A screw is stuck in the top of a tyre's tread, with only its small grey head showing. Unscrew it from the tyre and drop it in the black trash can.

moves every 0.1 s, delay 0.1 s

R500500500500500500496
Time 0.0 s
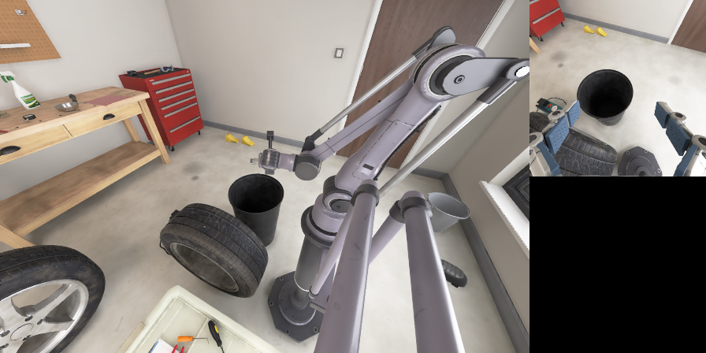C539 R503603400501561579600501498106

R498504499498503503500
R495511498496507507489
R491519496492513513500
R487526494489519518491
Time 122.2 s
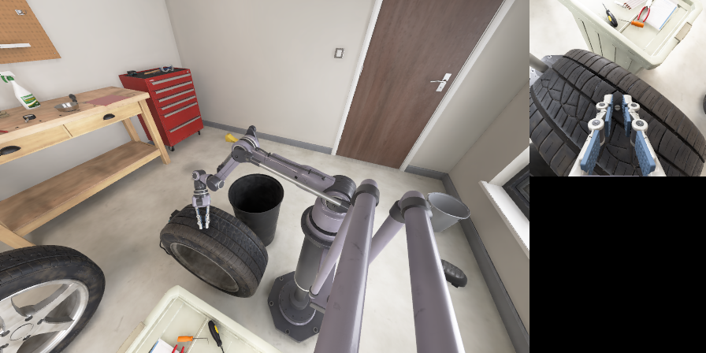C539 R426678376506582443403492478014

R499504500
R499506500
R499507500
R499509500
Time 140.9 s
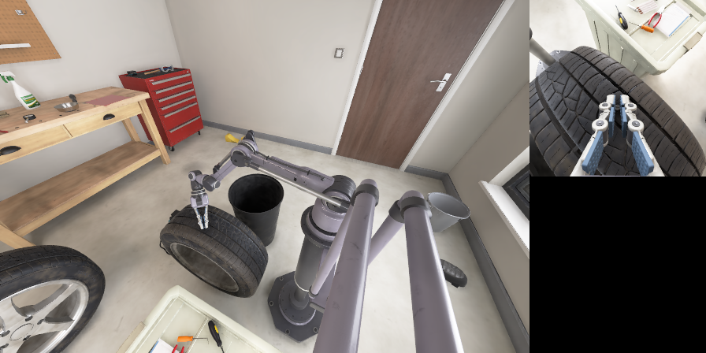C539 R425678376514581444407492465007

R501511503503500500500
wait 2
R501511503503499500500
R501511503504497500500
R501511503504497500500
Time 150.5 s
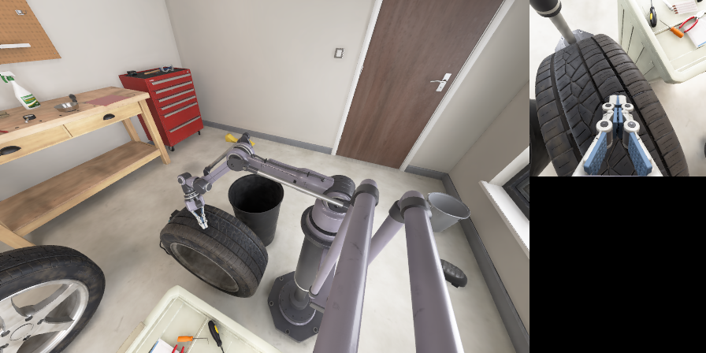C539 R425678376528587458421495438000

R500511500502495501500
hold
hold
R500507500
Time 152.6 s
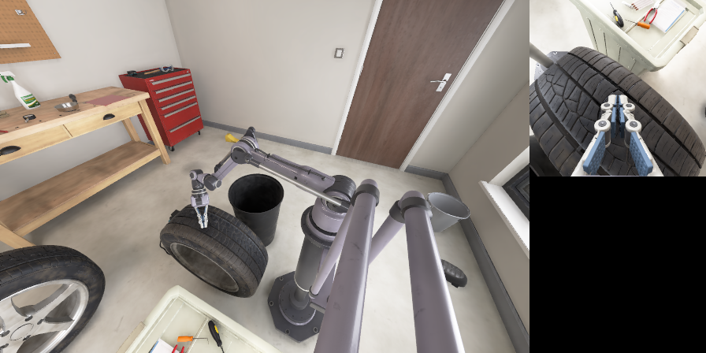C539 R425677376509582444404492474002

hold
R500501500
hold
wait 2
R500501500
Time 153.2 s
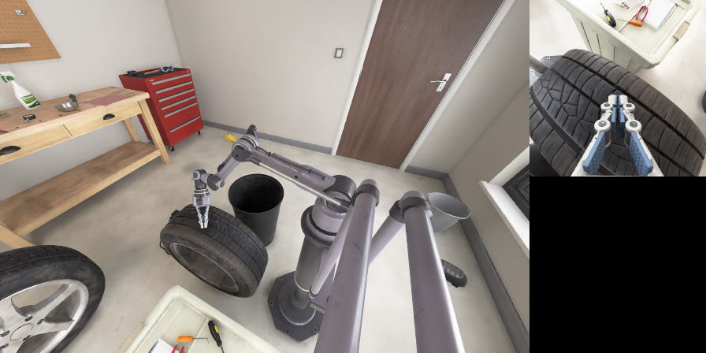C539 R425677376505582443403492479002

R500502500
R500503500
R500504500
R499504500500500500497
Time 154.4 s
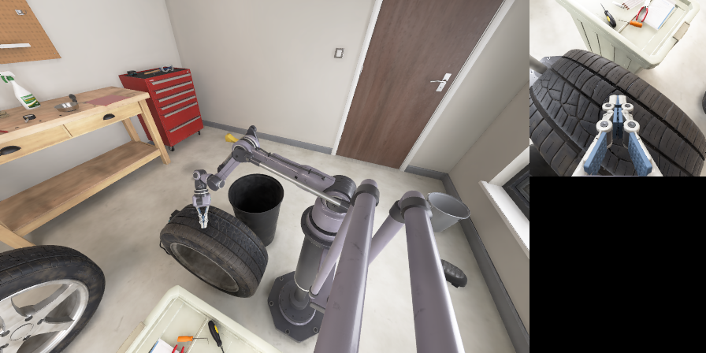C539 R425678376505582442403492479000

hold
R500503497
hold
hold
hold
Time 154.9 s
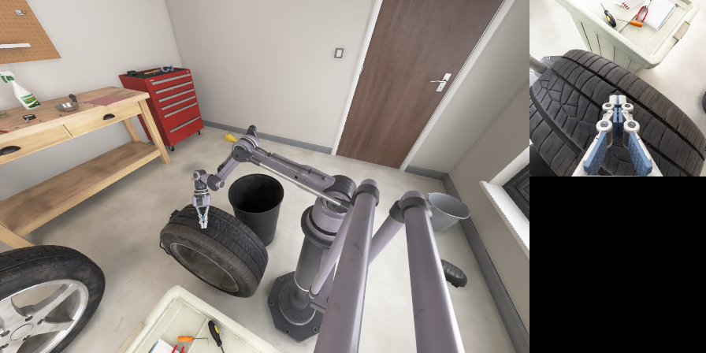C539 R425678376505582443403492479000

R500503498
hold
hold
R500503497
hold
hold
R500503498
R500503499
R500502500
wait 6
R500503500
R500505499
R499506499
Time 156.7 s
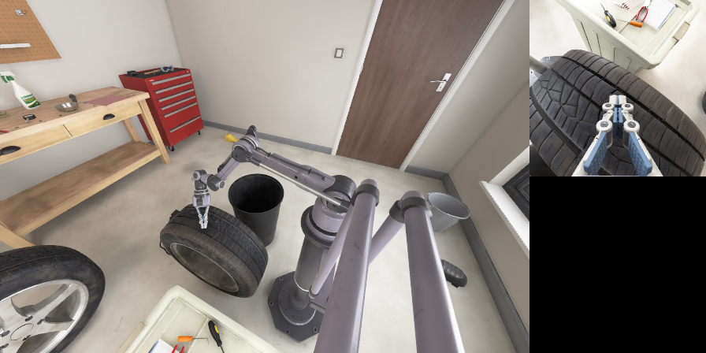C539 R425678376505582442403491479000

R499508499
R499509499
R499510499
hold
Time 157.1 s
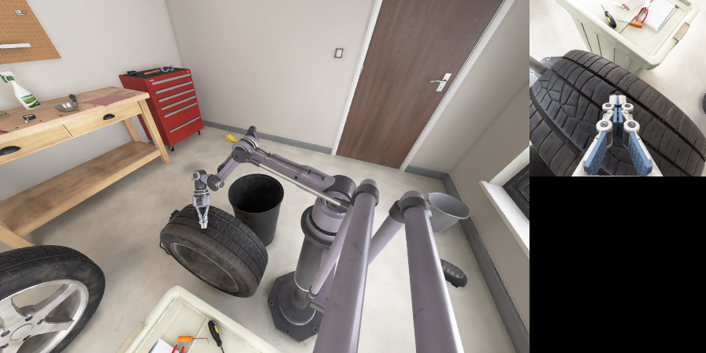C539 R425678376506581442403492479000

hold
R499510499502501500505
hold
hold
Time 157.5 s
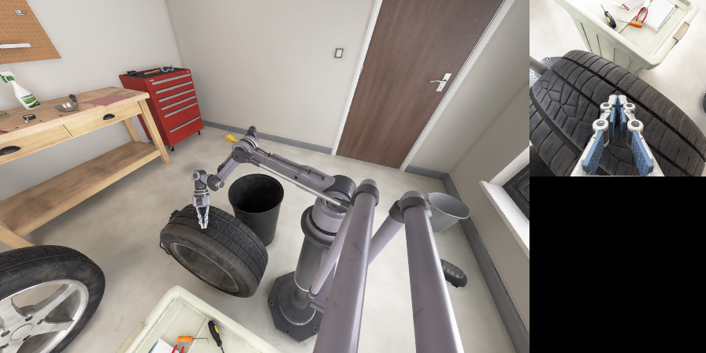C539 R425678376506581442402492479009

R500509500501500500494
R500509500501500500494
R500509500501500500494
hold
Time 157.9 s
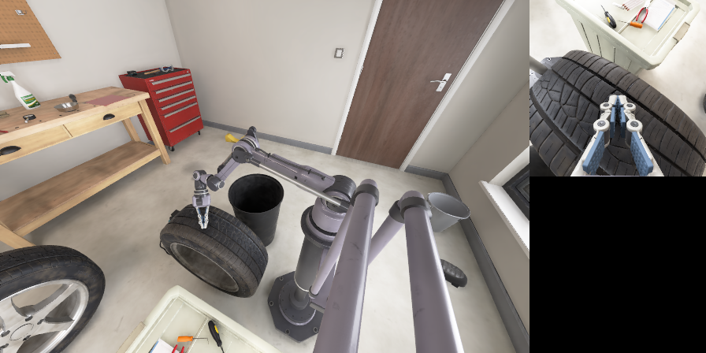C539 R425678376506581442403492479001

hold
R500509499502498500500
R500510499502495500500
R500510499502496500500
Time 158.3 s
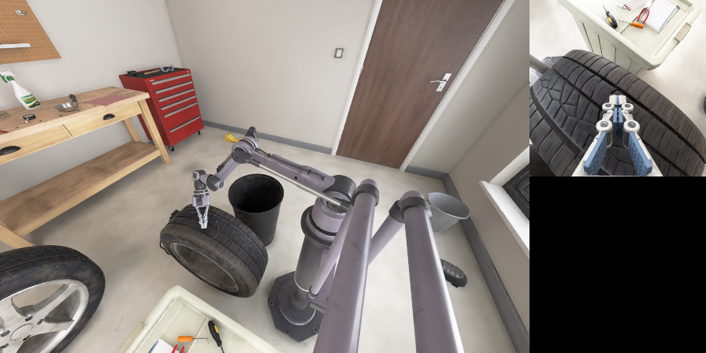C539 R425678376507581442403492478000

hold
hold
R500510499502497500500
R500510499502495500500
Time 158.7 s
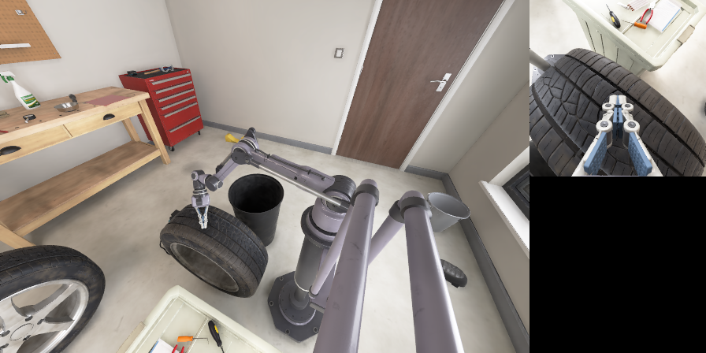C539 R425678376509581443404492474000

R500510499502496500500
hold
hold
R500510500501497500500
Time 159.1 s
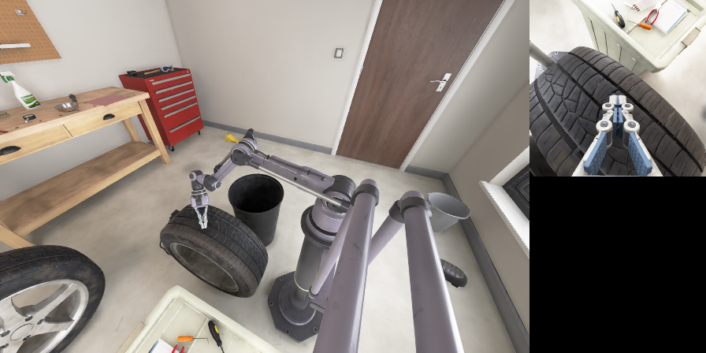C539 R425678376512582444405493469000

R500510499502495500500
R500510499502496501500
hold
hold
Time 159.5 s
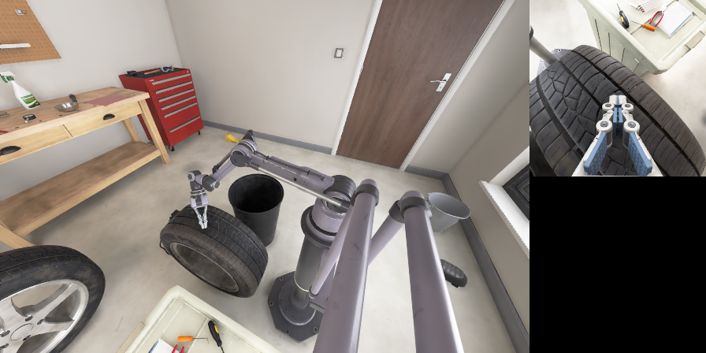C539 R425678376515582445407493464000

R500510499502498500500
R500510499503496500500
R500510499503496501500
R500510499503496501500
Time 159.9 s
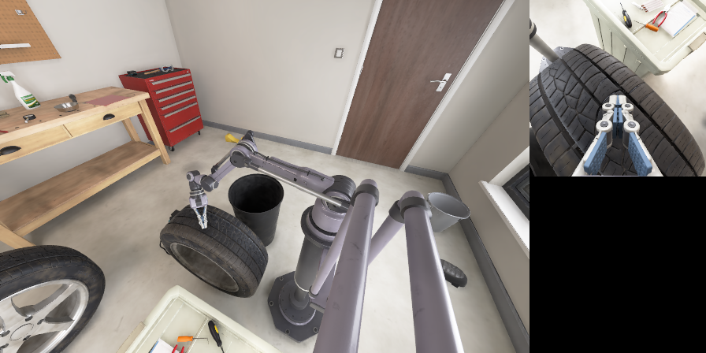C539 R425678376517583446408493461000

hold
hold
R500510500500504500500
R500510500499509500500
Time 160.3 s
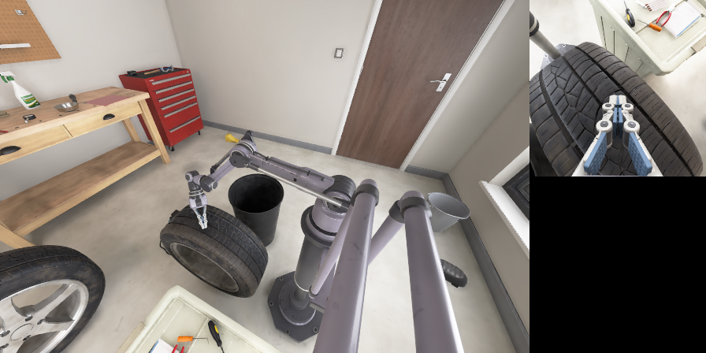C539 R425678376518583448409493459000

R500510500499511500500
R500510499500510501500
R500510499500509501500
R500510499500508501500
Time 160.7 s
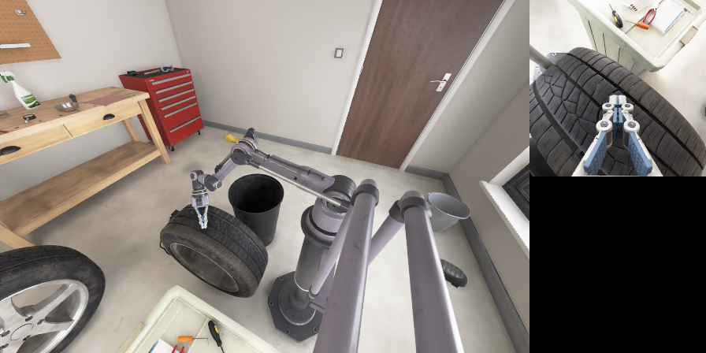C539 R425678376509582443404492473000

R500510499501505500500
R499510499502502500505
hold
hold
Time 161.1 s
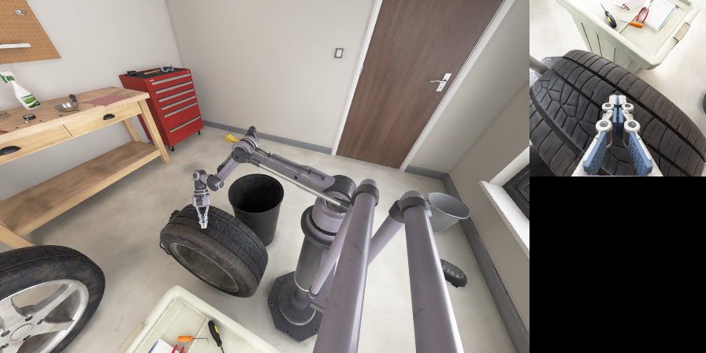C539 R425678376506581442403492479000

R500509500501501500496
R500509500
R500509500501500500496
hold
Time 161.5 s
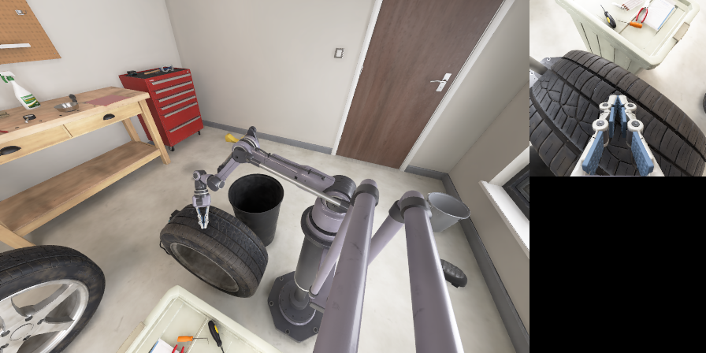C539 R425678376506581442403492479004

hold
hold
hold
R499510499502498500500
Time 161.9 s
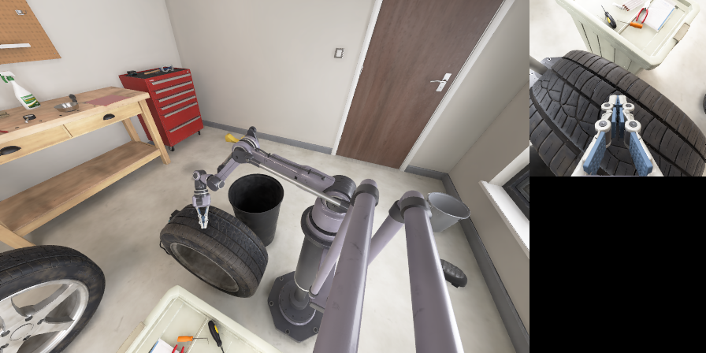C539 R425678376506581442403492479000

R499510499502495500500
hold
hold
R499510499502497500500
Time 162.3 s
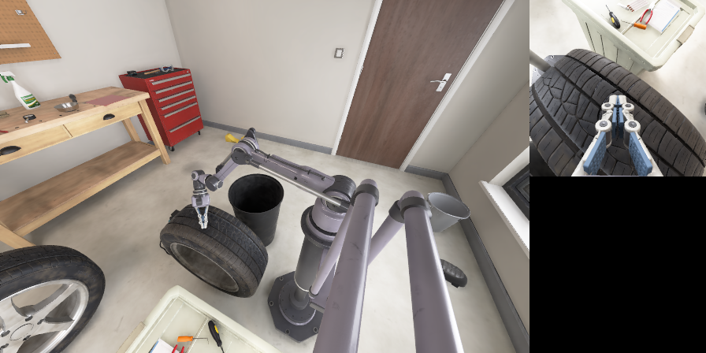C539 R425678376509581442404492475000

R499510499502494500500
R499510499502496501500
hold
hold
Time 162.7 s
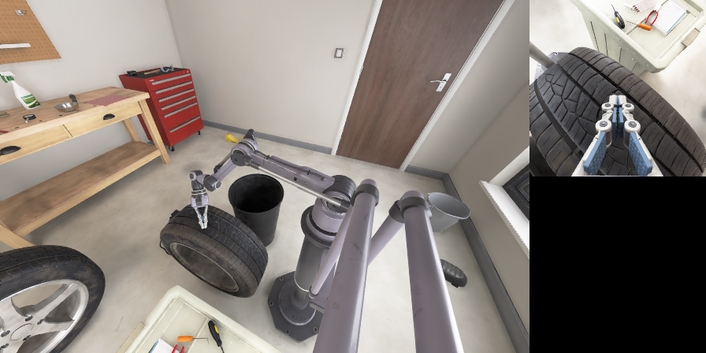C539 R425678376512582443405493469000

R500510499502497500500
R500510499503495500500
R500510499502496501500
hold
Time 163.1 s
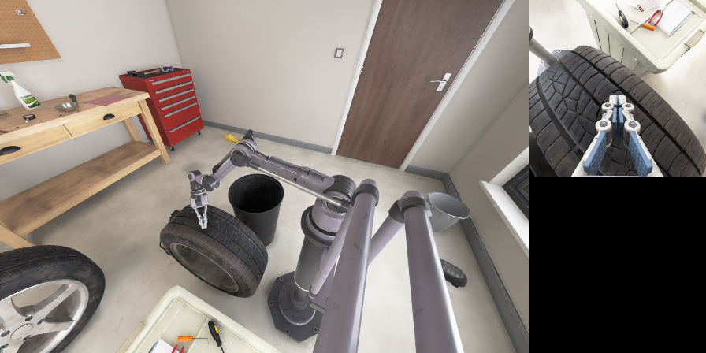C539 R425678376515582445407493465000

hold
R499510499502498500500
R499510499503496500500
R500510499503496501500
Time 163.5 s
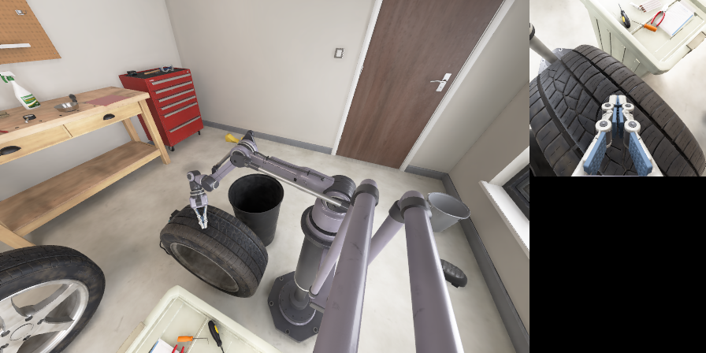C539 R425678376516582446408493462000

R500510499503496501500
R500510500502497501500
hold
hold
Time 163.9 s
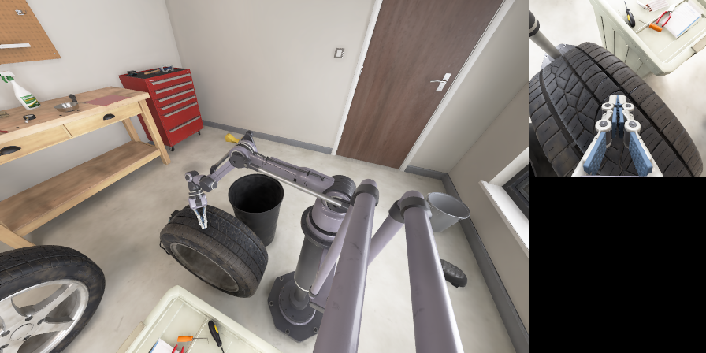C539 R425678376518583448410493458000

R500510500500505500500
R500510500499509500500
R500510500499511501500
R500510499500511501500
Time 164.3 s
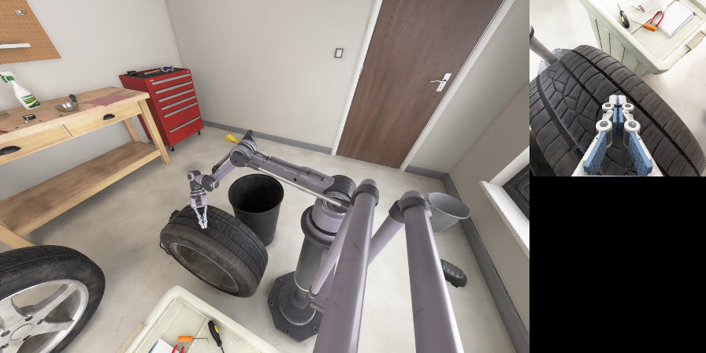C539 R425678376514582444406493466000

R500510499501510500500
R500510499501508500500
R500510499501505501500
R500510499501502501504
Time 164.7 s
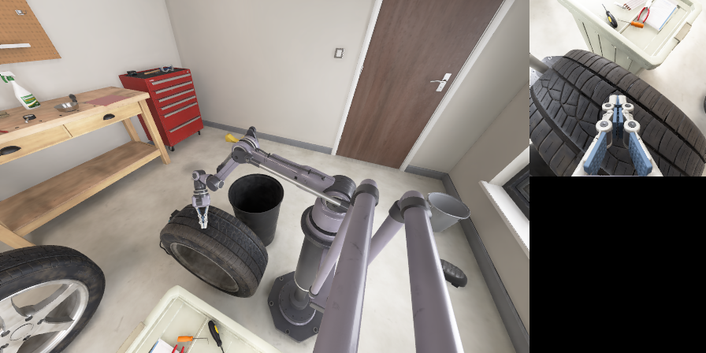C539 R425678376507581442403492478000

hold
hold
hold
hold
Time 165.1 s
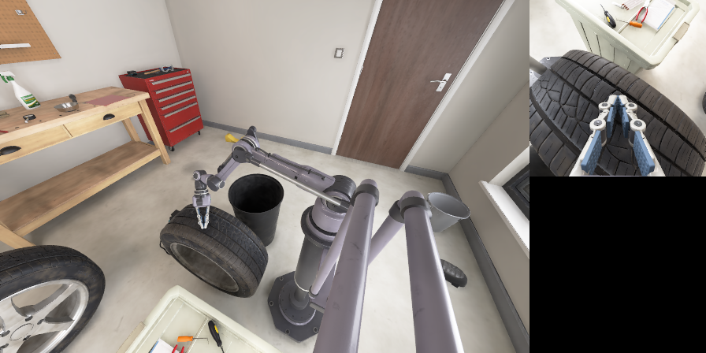C539 R425678376505581442403492479008

hold
R499509500
hold
hold
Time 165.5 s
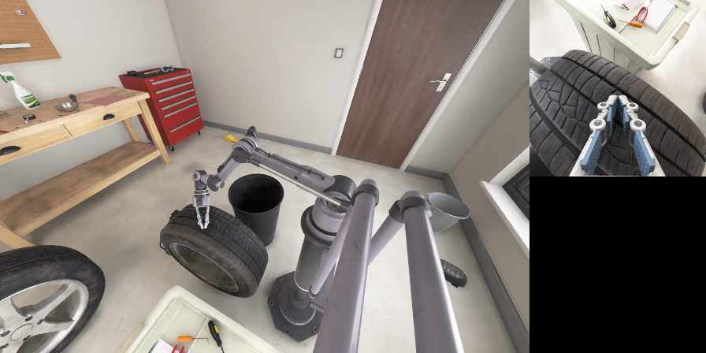C539 R425678376505581442403492479009

hold
hold
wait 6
R499510499502500500500
hold
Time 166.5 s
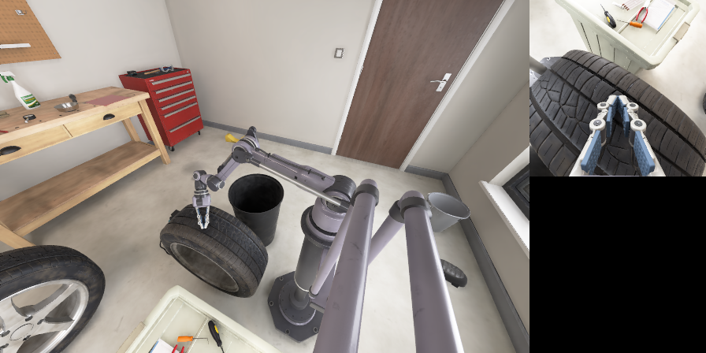C539 R425678376505581442403492479009

hold
R499510499502498500497
R499510499502495500507
hold
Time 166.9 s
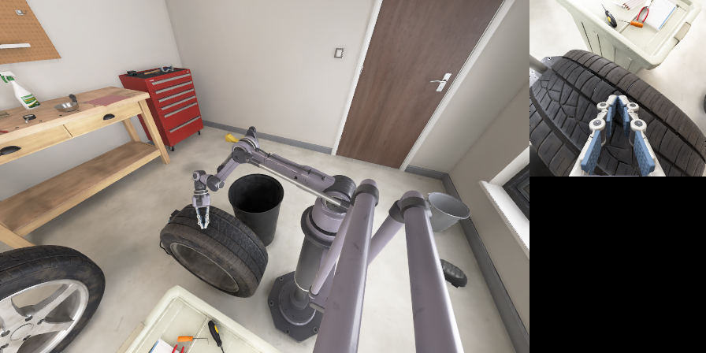C539 R425678376506581442403492478009

R500510499502499501490
R500510499502500501497
hold
hold
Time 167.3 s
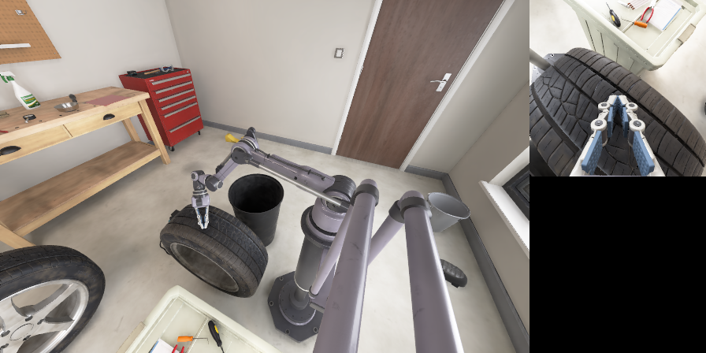C539 R425678376509582443404492474006

hold
R500511499501497500500
R500511499502495500500
R500511499502496500500
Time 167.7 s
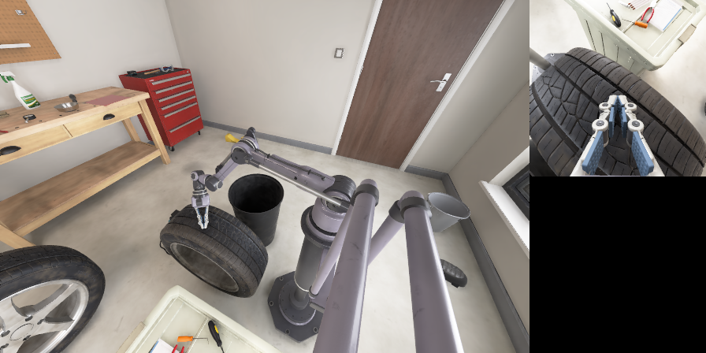C539 R425678376509582443404492474005

hold
hold
R500511499502497500500
R500511499502495500500
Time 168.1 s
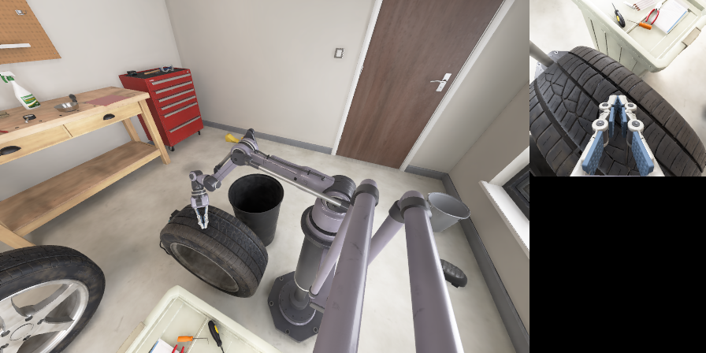C539 R425678376512582444405493469005

hold
hold
R500511499502497501500
R500511499502496501500
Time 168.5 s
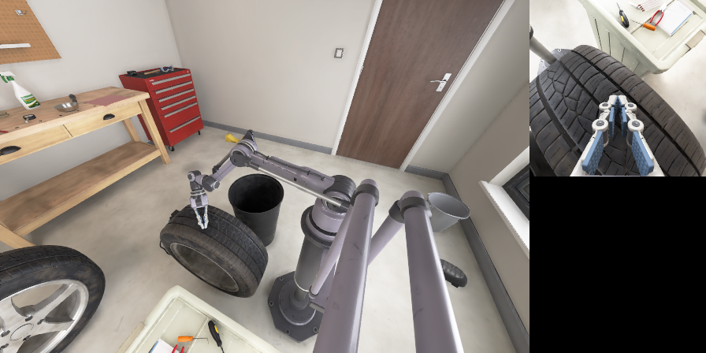C539 R425678376515582445407493465005

R500511499503496501500
R500511499503496500500
R500511499502497500500
hold
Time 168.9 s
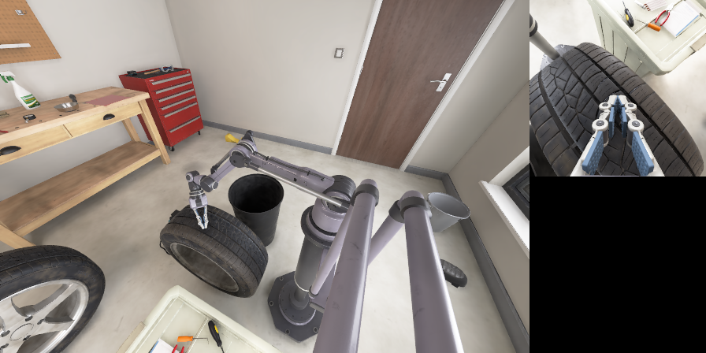C539 R425678376517583447409493460005

hold
R500511499502497501500
R500511499503494501500
R500510499504493501500
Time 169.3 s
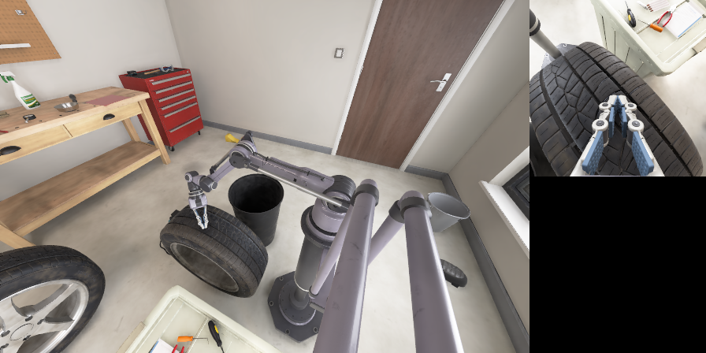C539 R425678376519583448410494457005

R500510499503494501500
R500510499502496501500
hold
hold
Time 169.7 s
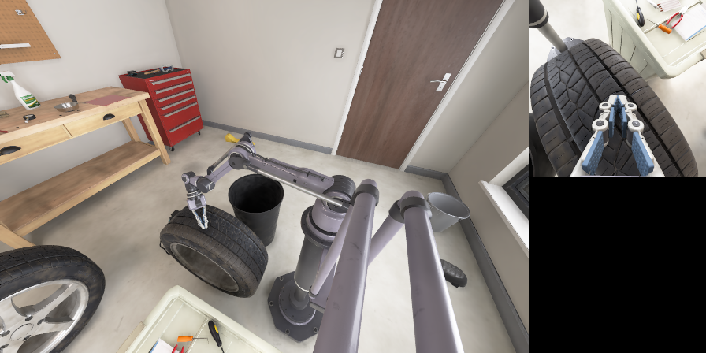C539 R425678376523585452414494449005

R500511499502497501500
R500511499503494501500
R500511499503493501500
R500511500502494502500
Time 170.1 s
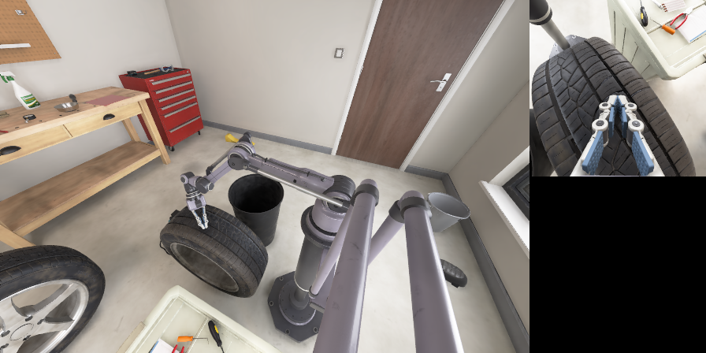C539 R425678376524586454416495446005

R500511500502496501500
hold
hold
R500507500
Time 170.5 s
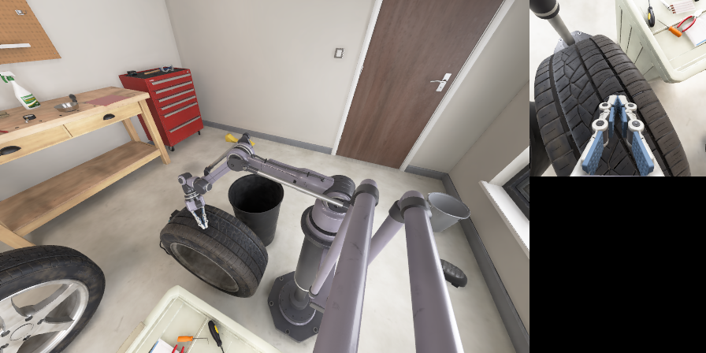C539 R425678375527586457420495440005

R500503500
R500500501
R500498501501500501508
R500498501
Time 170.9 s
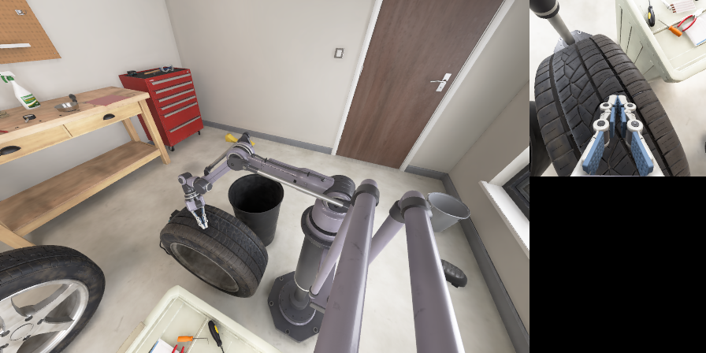C539 R425678375527587458420495440003

hold
hold
hold
hold
R500499500498506499494
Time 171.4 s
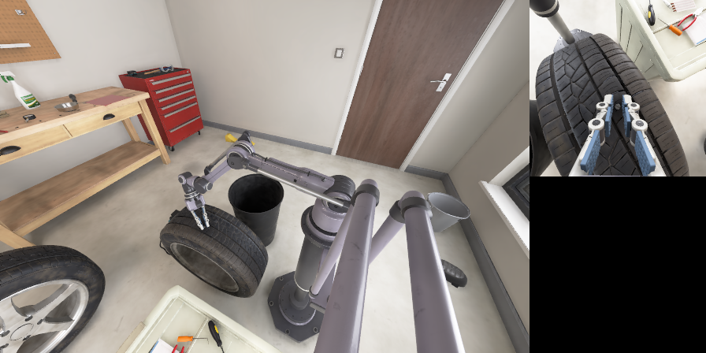C539 R425677376526587459420495440014

R500498500496513499500
R500499501495516499500
R500500501495516499500
R500500500496516500500
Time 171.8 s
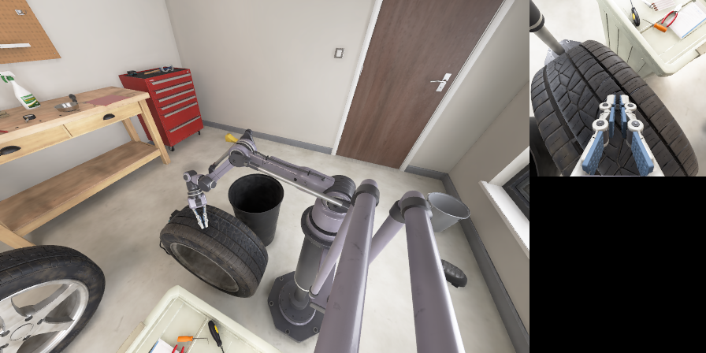C539 R425677376520585451412494454006

R500500500497515500500
R500500500498513500500
R500500500499510500500
R501500500499505501500
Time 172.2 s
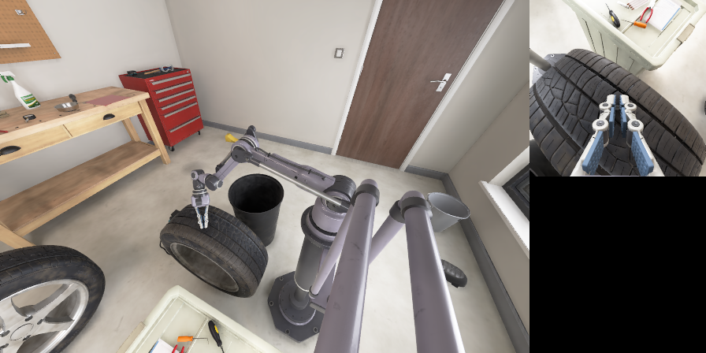C539 R425677376507582443403493477006

hold
R500500501500500500500
hold
hold
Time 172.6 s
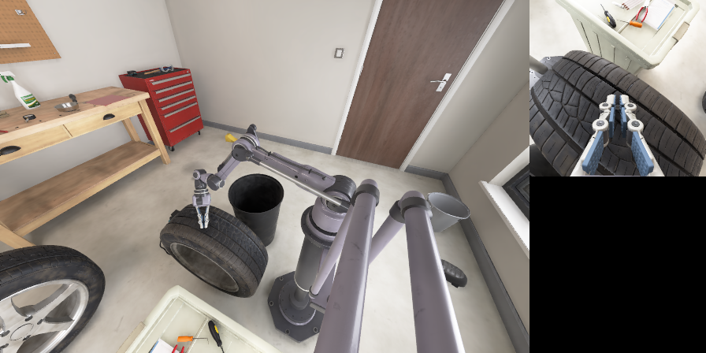C539 R426677376505582443402492479006

hold
hold
hold
hold
hold
R500501500
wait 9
R499500500
hold
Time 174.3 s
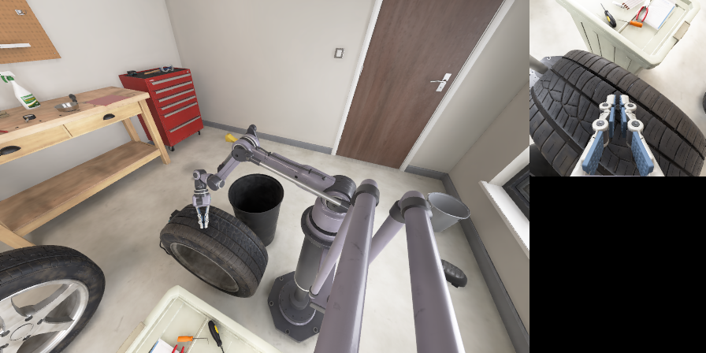C539 R426677376505582443403492479006

hold
R500501500
hold
R500500500
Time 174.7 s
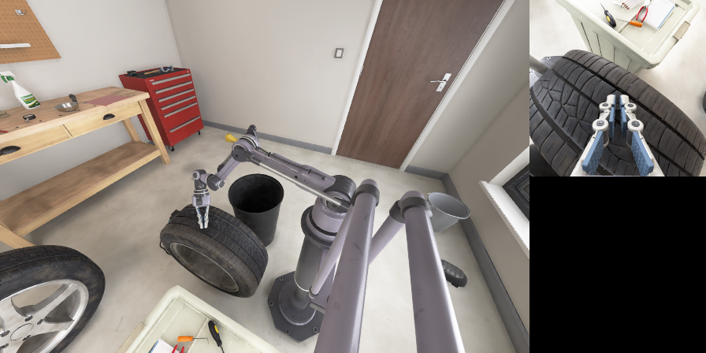C539 R425677376505582443403492479006

hold
R500501500
R500502500
R500503500
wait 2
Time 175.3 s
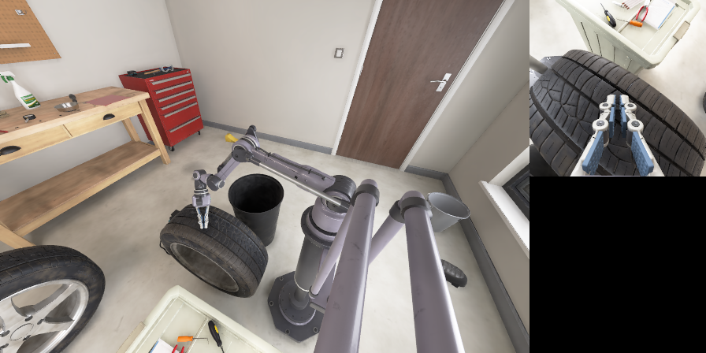C539 R425678376505582443403492479006

R500503499
R500503498
hold
R500503497
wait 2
R500504498
R500505498
R500507499
R500508499
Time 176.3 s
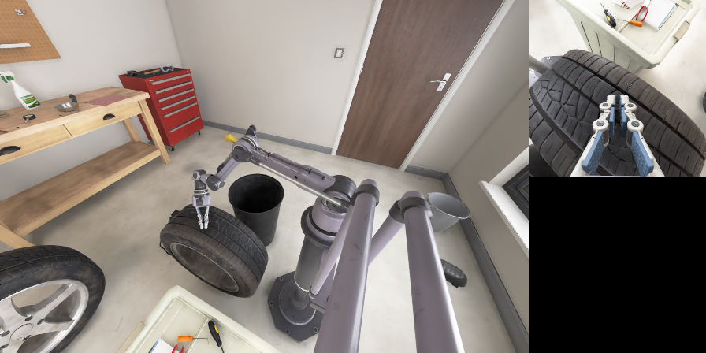C539 R425678376505582443403492479006

R500509499
R499510499
hold
hold
